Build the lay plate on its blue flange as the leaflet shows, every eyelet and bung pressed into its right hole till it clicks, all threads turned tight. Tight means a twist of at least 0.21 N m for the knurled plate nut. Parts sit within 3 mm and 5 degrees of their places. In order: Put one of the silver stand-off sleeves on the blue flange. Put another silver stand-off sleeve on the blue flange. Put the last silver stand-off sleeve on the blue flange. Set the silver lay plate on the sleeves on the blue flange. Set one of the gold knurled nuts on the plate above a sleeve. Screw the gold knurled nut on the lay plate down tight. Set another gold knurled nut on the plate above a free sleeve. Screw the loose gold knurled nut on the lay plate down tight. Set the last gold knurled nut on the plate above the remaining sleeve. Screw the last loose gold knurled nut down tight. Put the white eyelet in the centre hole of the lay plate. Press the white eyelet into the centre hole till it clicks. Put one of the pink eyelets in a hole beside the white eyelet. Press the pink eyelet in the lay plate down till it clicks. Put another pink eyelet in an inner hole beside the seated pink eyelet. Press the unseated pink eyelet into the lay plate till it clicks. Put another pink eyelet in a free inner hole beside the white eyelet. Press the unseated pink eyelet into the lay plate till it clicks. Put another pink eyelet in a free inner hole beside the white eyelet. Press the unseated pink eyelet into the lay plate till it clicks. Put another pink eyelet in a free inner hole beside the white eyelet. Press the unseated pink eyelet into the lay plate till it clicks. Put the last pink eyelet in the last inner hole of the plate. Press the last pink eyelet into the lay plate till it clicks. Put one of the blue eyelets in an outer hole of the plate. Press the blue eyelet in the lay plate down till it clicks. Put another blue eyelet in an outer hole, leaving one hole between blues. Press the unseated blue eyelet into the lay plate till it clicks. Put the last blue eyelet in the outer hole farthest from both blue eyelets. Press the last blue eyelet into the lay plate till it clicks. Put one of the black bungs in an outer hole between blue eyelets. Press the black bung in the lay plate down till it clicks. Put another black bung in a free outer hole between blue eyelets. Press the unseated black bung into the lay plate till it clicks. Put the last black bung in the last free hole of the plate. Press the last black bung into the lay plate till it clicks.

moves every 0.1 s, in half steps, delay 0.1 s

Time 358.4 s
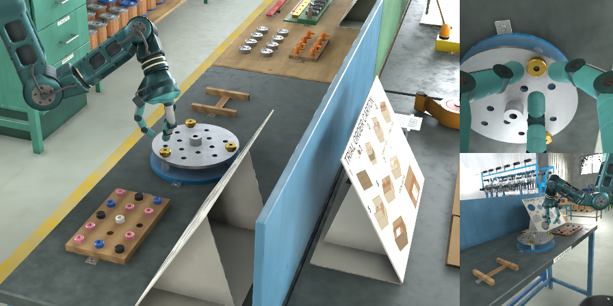C530 R462702622500600500443500582028t500478652i519511652m481511652e394673622

R462500391500504500500
R461502392
R461504392497502500500
R461510392497502500500
R461520395
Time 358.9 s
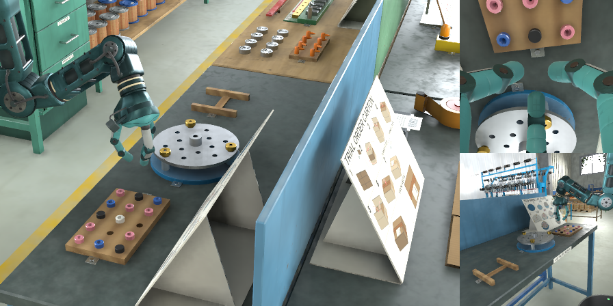C530 R453702596500600501444499583028t500478652i519511652m481511652e384674617

R466540405500502500500
R472558420
R481564449
R491556477497500500500
R498534493
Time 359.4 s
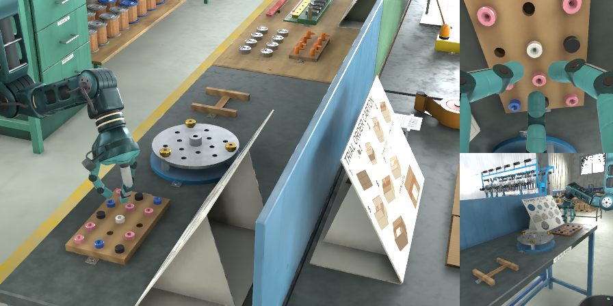C530 R444713571500600501445499584028t500478652i519511652m481511652e379675617

hold
hold
hold
hold
R502518501
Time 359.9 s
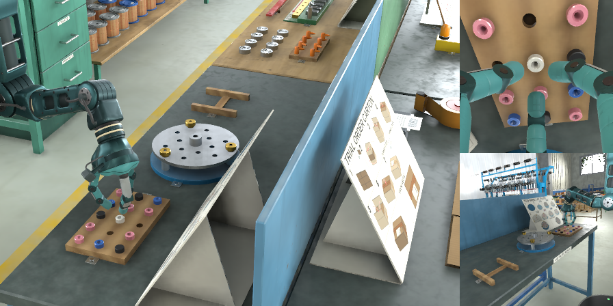C530 R444717570500600500445500584028t500478652i519511652m481511652e378675618

R502536501
R502544501
R500538500
R500524500
R500510500
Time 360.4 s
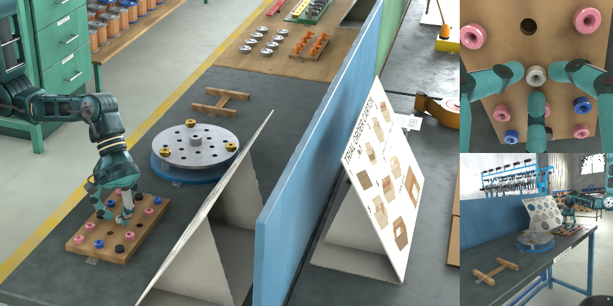C530 R444726571500600500445500584028t500478652i519511652m481511652e377675618

hold
hold
Rt500505500i496498500m504498500
hold
Rt500505500
R500502500t500505500i496498500m504498500
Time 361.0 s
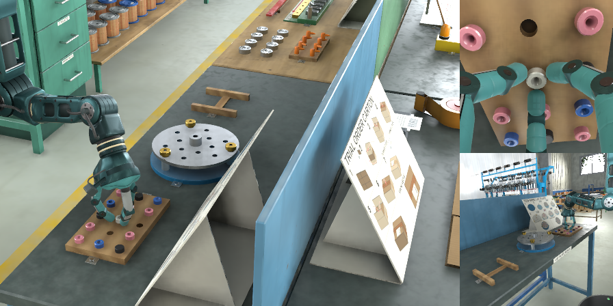C530 R444726571500600500445500584021t500482652i516509652m484509652e377675618

Rt500505500i496498500m504498500
Rt500501500i498499500m504498500
Rt500503498i496498498m503498498
Rt500508496i490494495m509495495
Rt500513494i485491491m515492491
Rt500513493i484490490m516491490
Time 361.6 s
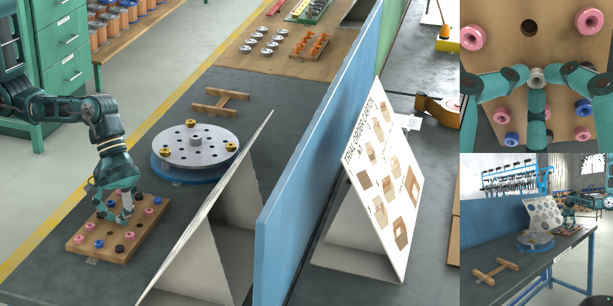C530 R444726571500600500445500584016t500484652i515508652m486508652e377675618

R500492500m515491491
R500472500t500512494
R503444505
R508418512500496500500
R518414531500492500500
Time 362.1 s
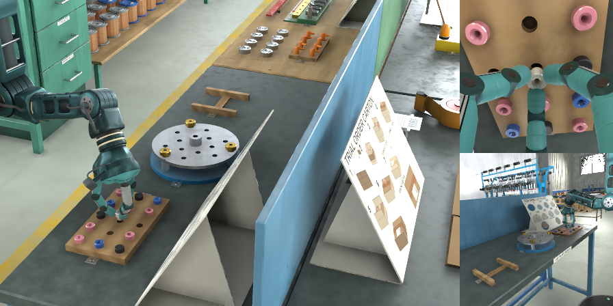C530 R444720571500600500445500584014t500485652i514508652m487508652e378675618

R531426556500488500500
R541448578502488501500
R547468589502490501500
R549484593500490500500
R549494596500490500500
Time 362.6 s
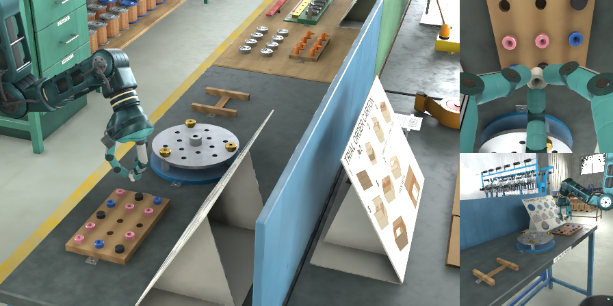C530 R451704583500600500439500579014t500485652i514508652m487508652e384674616

R549498596502490501500
R551500594503490500500
R551500594501490498500
R551500594501490498500
R552500596502490501500
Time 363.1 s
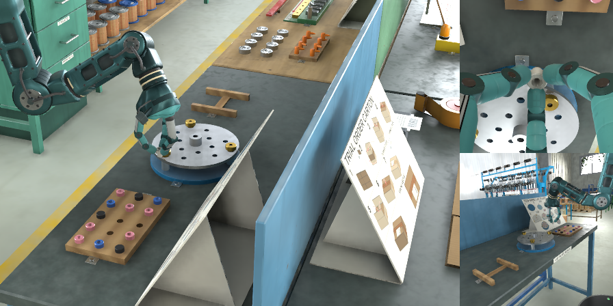C530 R465703610500600499431501573014t500485652i514508652m487508652e393673619

R552500596502490501500
R551500594501492498500
R549500593501494498500
R543498582
R533498563
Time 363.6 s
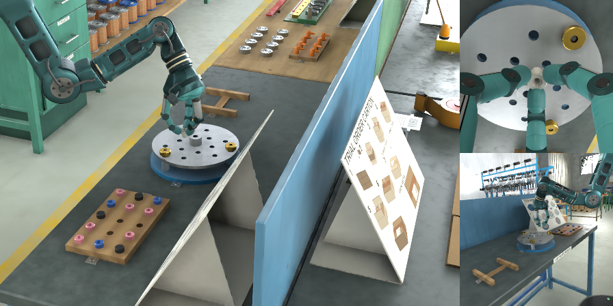C530 R478703635500600499426500567014t500485652i514508652m487508652e406669628

R520500538
hold
hold
R498500499
hold
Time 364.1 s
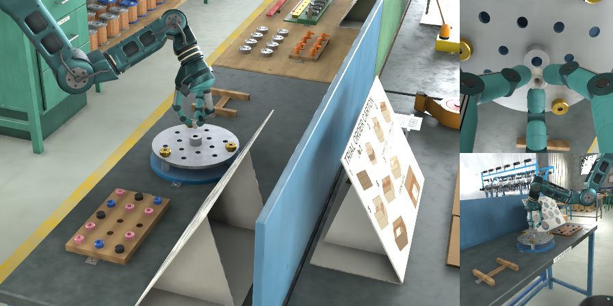C530 R483703644500600500426500567014t500485652i514508652m487508652e412666632

R500508500
R502520501
R500528500
R500528500
R500526500
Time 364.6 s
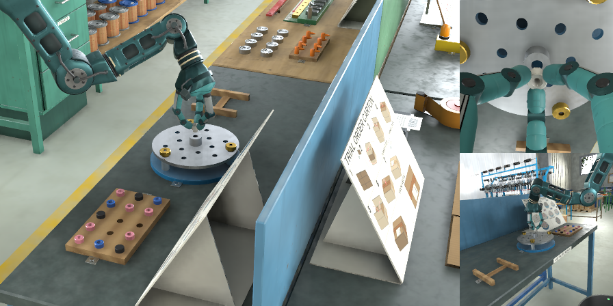C530 R483706644500600500426500567014t500485652i514508652m487508652e411667632

R500520500
R500514500
hold
R500502500
hold
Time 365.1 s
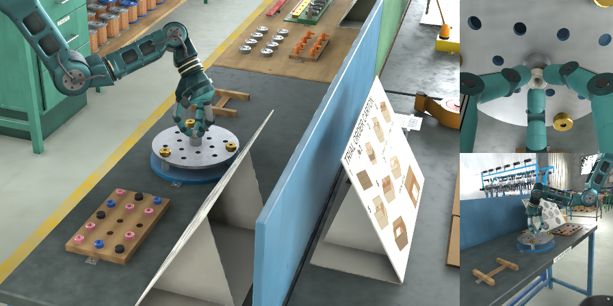C530 R483711644500600500426500567014t500485652i514508652m487508652e410667632

hold
Rt500506497i492495496m508496496
R500498500t500499500i499500500m501500500
Ri501500500m499500500
R500498500t500499500i501501500m499501500
R500498500t500498500i502501500m498501500
Rt500497500m498501500
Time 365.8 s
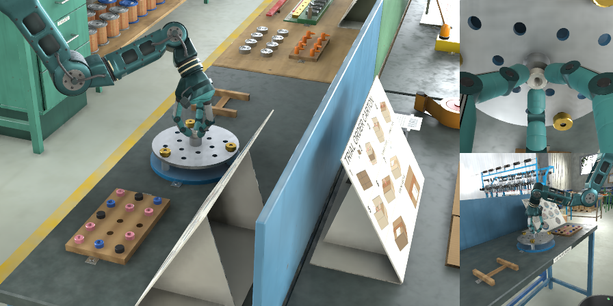C530 R483711644500600500426500567018t500483652i516509652m485509652e410667632

R500498500t500495500i504502500m496502500
R500498500i503502500
Rm497502500
R500498500
R500496500t500499500
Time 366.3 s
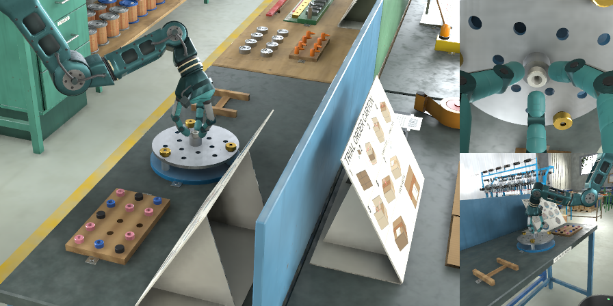C530 R483711644500600500426500567027t500478652i519511652m481511652e410667632

R500494500
hold
hold
hold
R500494500t500504500i496498500m504498500
R500490500
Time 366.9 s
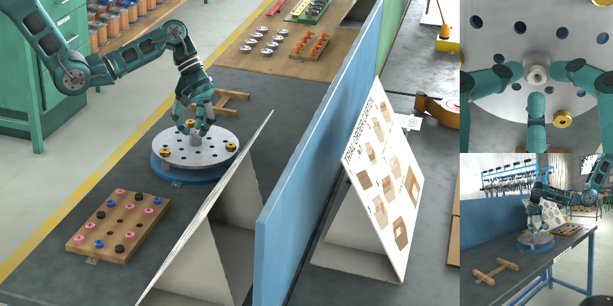C530 R483710644500600500426500567029t500477652i520511652m480511652e410667632

R500490500t500505500i496497500
Rt500505500i495497500m504498500
R500496500t500504500m504498500
Rt500504500i495497500m504498500
Rt500505500i495497500m504498500
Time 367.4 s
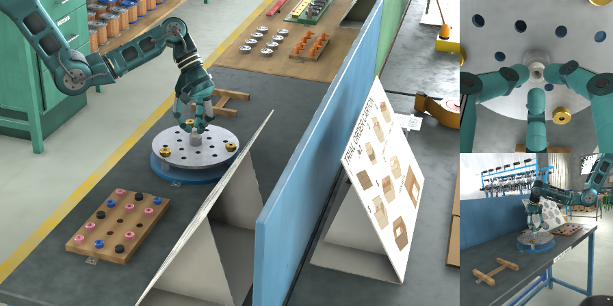C530 R483708644500600500426500567018t500483652i515508653m485509652e410667632

R500502500i495497500m504498500
Rt500505500i495497500m504498500
R500504500t500505500i495497500m504497500
R500506500i495497500m504497500
R498510499t500505500m505497500
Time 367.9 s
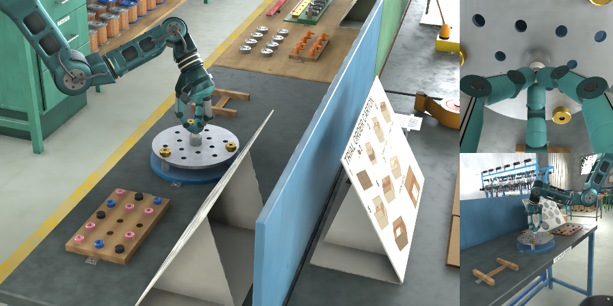C530 R483708644500600500426500567004t500490652i508505653m490506653e411667632

R496514499t500501499i497498498m502499499
R494522498t500505498i493496496m506497497
R491530498t500505497
R491534498i493496497
R491536498t500508496i490494495m509495495
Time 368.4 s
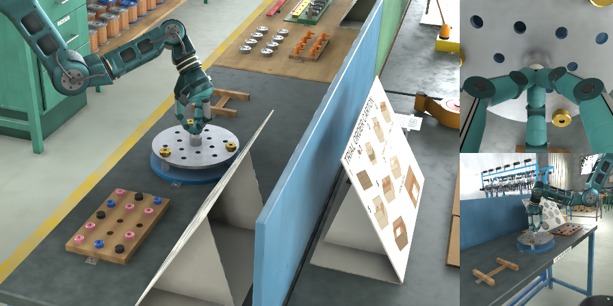C530 R482709644502600500426501567000t500491653i506503653m492504653e410667632

Rt500508497
hold
Rm508495496
R493532499i491495496
R497518500t500503498i496498498m503498498
R502500501t500493499i506504499m494503499
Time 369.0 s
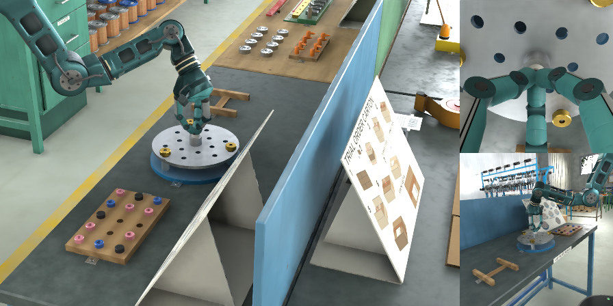C530 R482709644502600500426502567000t500492653i506503653m493504653e409667631

R503478500t500487499i513507500m488507500
R498458496t500487500i513508500
R474448472500508500500
R449454445500516500500
R432472425500520500500
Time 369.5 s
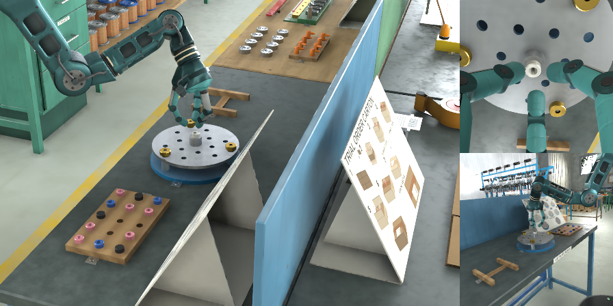C530 R481703642500600500427500568025t500479652i517510652m482510652e410667631

R428488419500522500500
R425496416499522502500
R425500416499520502500
R425502416499520502500
R425508416499520502500
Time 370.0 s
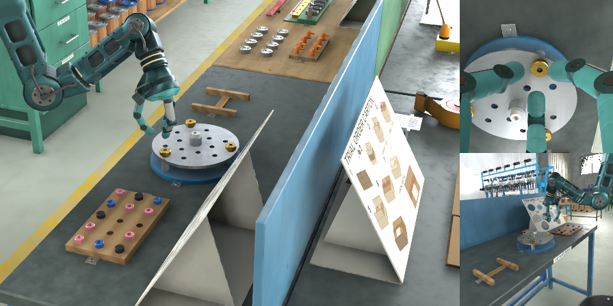C530 R463698622501600500441500581028t500478653i519511652m481511653e396673623

R428518419499520502500
R429534423500520500500
R439556433500522500500
R451576447499520502500
R471588467499512502500
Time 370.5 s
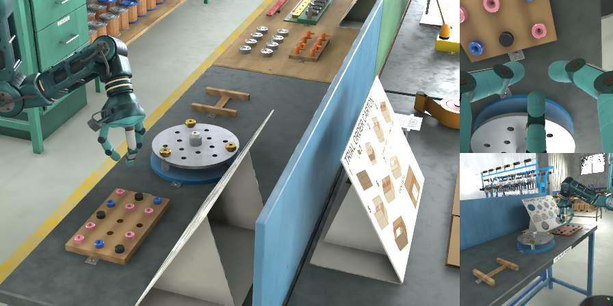C530 R443707600500600501459499591028t500478653i519511652m481511653e376675618

R488588484
R497572495
R498552499
R500528500
hold
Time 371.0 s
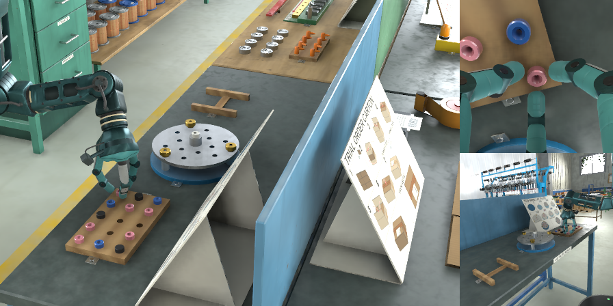C530 R441725597500600500462499592028t500478653i519511652m481511653e368674619

hold
Rt500503500i498499500m502499500
Rt500505500i496498500m504498500
hold
Rt500505500i496498500m504498500
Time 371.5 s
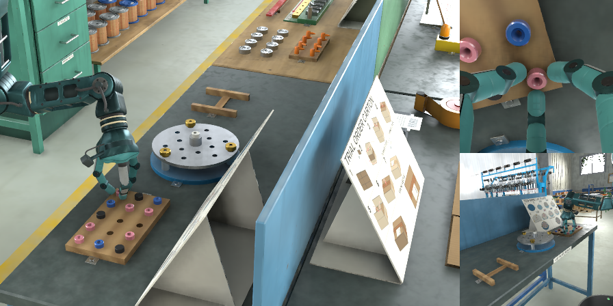C530 R441726597500600500462500592022t500481652i517510652m483510652e368674619

Rt500505500i496498500m504498500
Rt500505500i496498500m504497500
Rt500502498i496498498m504498498
Rt500507496i490494494m510494494
Rt500512493i485491490m516491490
Ri484491490m516491490
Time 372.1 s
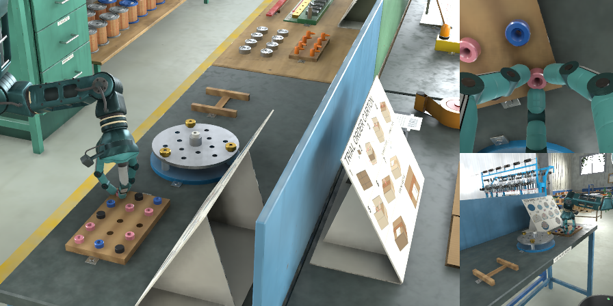C530 R441726597500600500462500592015t500484652i514508652m486508652e368674619

R500496500t500512494i485491491
R500478500m515491491
R502456501
R509428508
R520410520500502500500
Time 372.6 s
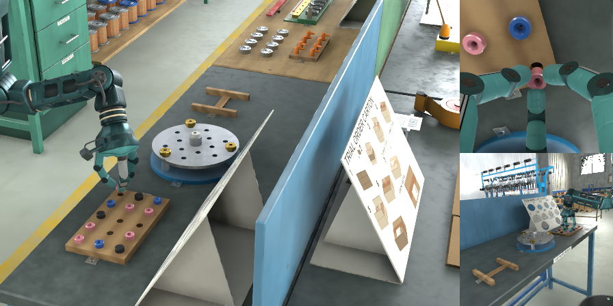C530 R441720597500600500462500592014t500485652i514508652m487508652e369674619

R538416541
R557436560
R571460574
R575478581
R577490582
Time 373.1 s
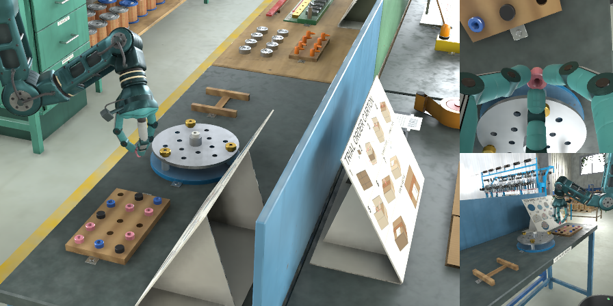C530 R451703609500600500463500593014t500485652i514508652m487508652e385674619

R577496582
R578500581
R578500584
R578502584
R577504582
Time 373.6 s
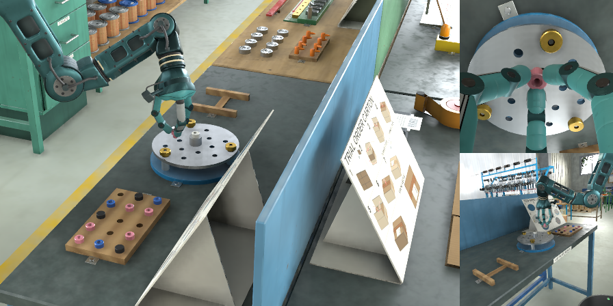C530 R473702632500600500463500593014t500485652i514508652m487508652e406669628

R577510580
R572516576
R554526557
R532530536
R514522515
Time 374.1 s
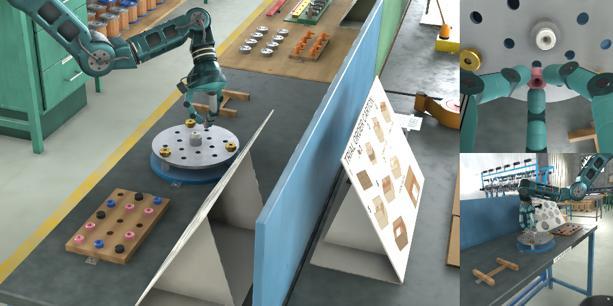C530 R490707650500600500463500593014t500485652i514508652m487508652e424658639

hold
hold
hold
R500514500
R500526500
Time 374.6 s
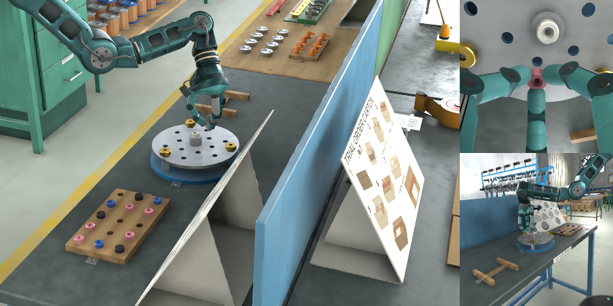C530 R491709651500600500462500593014t500485652i514508652m487508652e425657640

R498530499
R498528499
R500524500
R500518500
R500510500
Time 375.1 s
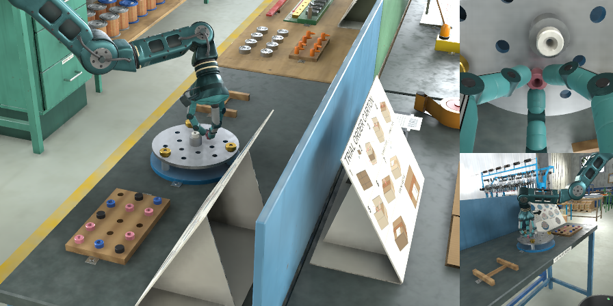C530 R491716652500600500462500593014t500485652i514508652m487508652e425657640

hold
hold
R498500499
hold
hold
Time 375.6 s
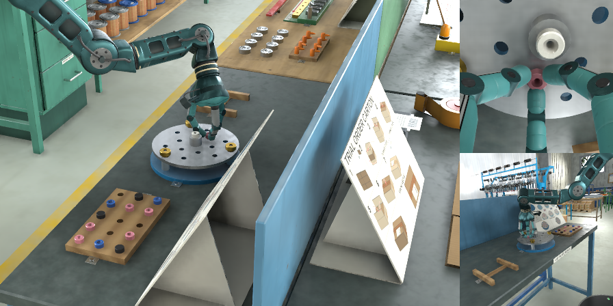C530 R491717652500600500462500593014t500485652i514508652m487508652e425657640

Rt500506497i493495496m508495496
R498498499t500501500i499500500m501500500
Rt500499500i501500500m499500500
R500498500t500498500i501501500m499501500
R500498500t500498499i502501499m499501499
